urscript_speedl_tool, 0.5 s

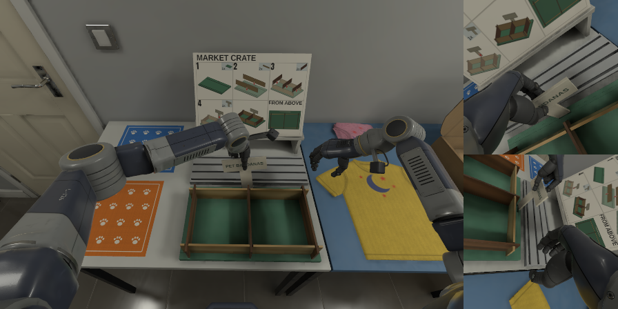R 297 570 413, 0 100 0, -88 0 48, 43, tips 15 18 125, 21 76 126, 4 76 125, -13 76 121, -27 78 109. L 44 595 453, 12 97 -22, -4 -22 -97, 1, tips 15 -38 124, 24 -54 126, 6 -54 126, -10 -43 56, -22 -42 51. Base. Head 0 50. Camera 727, 0 77 64, 100 0 0

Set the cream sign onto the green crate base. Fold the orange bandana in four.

speedl(in_tool([0.000, 0.000, 0.000, 0.00, 0.00, 0.00]), a=5) # right
rq_move(142) # right
set_thumb([0.000, 0.000, 0.000]) # right
set_index([0.000, 0.000, 0.000]) # right
set_middle([0.000, 0.000, 0.000]) # right
set_ring([0.000, 0.000, 0.000]) # right
set_little([0.000, 0.000, 0.000]) # right
speedl(in_tool([-0.002, 0.000, 0.013, -0.02, 0.04, 0.02]), a=5) # left
rq_move(255) # left
set_thumb([0.000, 0.000, 0.000]) # left
set_index([0.000, 0.000, 0.000]) # left
set_middle([0.000, 0.000, 0.000]) # left
set_ring([0.000, 0.000, 0.000]) # left
set_little([0.000, 0.000, 0.000]) # left
set_base([0.000, 0.000, 0.000])
set_head([0.00, 0.00])
